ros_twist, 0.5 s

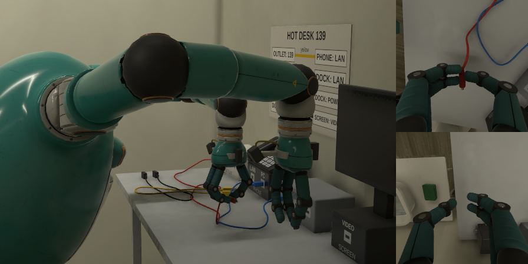R 416 -418 154, -1 0 -100, -2 100 0, 19, tips 0 -18 145, 12 17 147, -12 17 147. L 418 -80 86, -1 1 -100, 96 26 -1, 4, tips 0 12 128, 12 -9 130, -12 -10 130. Base. Camera -21 -1316 471, 28 95 -17, 96 -28 0

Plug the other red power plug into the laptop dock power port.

right_twist: {linear: {x: 0.000, y: 0.000, z: 0.000}, angular: {x: 0.00, y: 0.00, z: 0.00}}
right_gripper: {position: 0.019}
right_thumb: {thumb_x: 0.000, thumb_y: 0.000, thumb_z: 0.000}
right_index: {index_x: 0.000, index_y: 0.000, index_z: 0.000}
right_middle: {middle_x: 0.000, middle_y: 0.000, middle_z: 0.000}
left_twist: {linear: {x: 0.070, y: 0.040, z: -0.014}, angular: {x: 0.02, y: 0.01, z: 1.16}}
left_gripper: {position: 0.000}
left_thumb: {thumb_x: 0.000, thumb_y: 0.000, thumb_z: 0.000}
left_index: {index_x: 0.000, index_y: 0.000, index_z: 0.000}
left_middle: {middle_x: 0.000, middle_y: 0.000, middle_z: 0.000}
cmd_vel: {linear: {x: 0.000, y: 0.000}, angular: {z: 0.000}}
